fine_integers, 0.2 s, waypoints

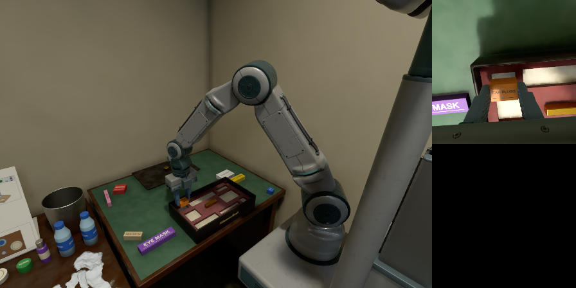R 486 205 82, 0 0 -100, 0 -100 0, 37. Base. Camera -130 566 638, 69 -59 -41, -64 -77 2
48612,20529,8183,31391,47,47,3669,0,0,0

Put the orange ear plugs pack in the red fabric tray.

48656,20577,6205,31390,37,48,2954,2,3,-2
